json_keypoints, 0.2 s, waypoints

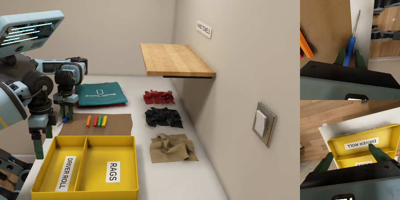R 393 -420 161, 0 0 -100, 0 100 0, 110. L 374 57 16, 0 1 -100, -94 34 0, 28. Base. Camera 627 -1196 661, 12 91 -40, 99 -10 5
{"right": {"points": [392.9, -420.2, 281.2, 393.2, -485.3, 161.3, 393.2, -355.3, 161.1]}, "left": {"points": [374.1, 56.0, 135.8, 351.4, 64.8, 15.9, 396.8, 48.6, 15.8]}, "base": [0.0, 0.0, 0.000]}

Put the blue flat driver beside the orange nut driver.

{"right": {"points": [392.9, -420.1, 281.2, 393.3, -485.3, 161.3, 393.2, -355.3, 161.2]}, "left": {"points": [373.7, 55.7, 136.7, 353.5, 64.0, 16.7, 394.7, 49.6, 16.8]}, "base": [0.5, -0.6, 0.000]}
